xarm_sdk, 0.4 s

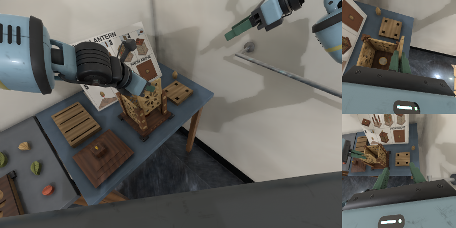R 605 -255 365, 45 55 -70, 77 -64 -1, 55. L 548 18 219, 43 -52 -74, -77 -64 0, 6. Base. Head -7 52. Camera 165 -9 552, 61 -7 -79, -12 -99 0
right.set_servo_cartesian([604.9, -255.3, 365.5, -179.1, -45.4, 49.3])
right.set_gripper_position(429)
left.set_servo_cartesian([548.0, 17.7, 219.4, -179.8, -42.1, -50.6])
left.set_gripper_position(45)
base.move(0.0, 0.0, 0.0)
head.move(-7.0, 52.0)

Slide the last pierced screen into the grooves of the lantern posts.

right.set_servo_cartesian([605.0, -255.5, 364.4, -179.1, -45.3, 49.2])
left.set_servo_cartesian([548.9, 17.0, 170.1, -180.3, -42.4, -50.2])
left.set_gripper_position(0)
base.move(0.0, 0.1, 0.0)
